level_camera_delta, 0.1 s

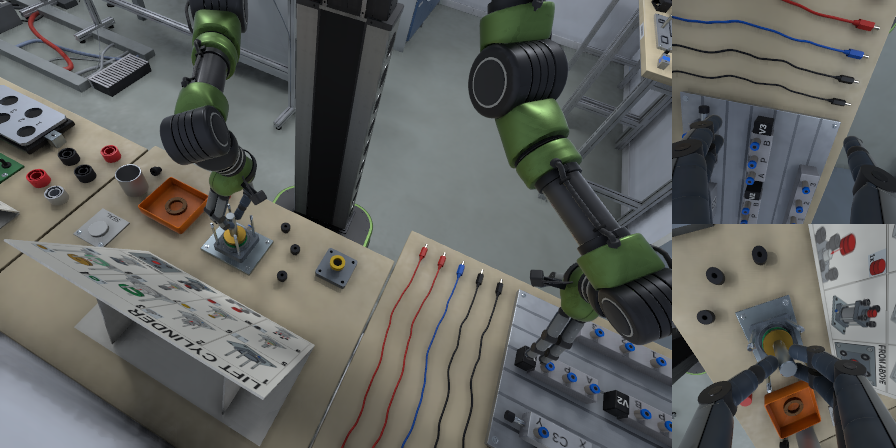R -148 610 419, -12 98 -15, -62 -19 -76, 12, tips 0 -15 145, 12 14 146, -12 15 146. L 435 586 224, 0 100 0, 36 0 93, 126, tips 0 75 145, 12 -74 147, -12 -74 147. Base. Camera 726, 9 82 56, 99 -10 0

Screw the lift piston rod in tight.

R500503501500500500499t500498500i500496500m500501500 L500500500 B500500500
